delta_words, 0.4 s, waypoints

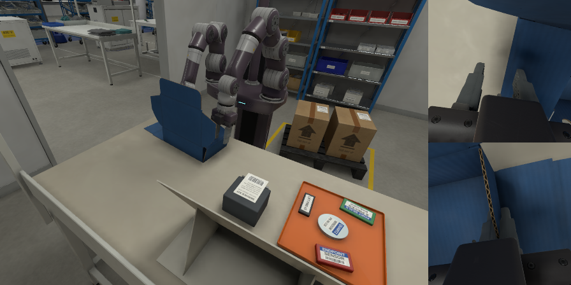R -175 572 923, -27 90 -35, -77 2 63, 6. L 50 490 757, -7 99 -8, -78 -1 62, 44. Base. Camera 592, 2 56 83, 100 -4 0

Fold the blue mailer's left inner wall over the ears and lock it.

R left 1 down 6 near 1 tipaway 0 close 6 L left 26 down 8 away 19 tipaway 0 open 1 B500500500
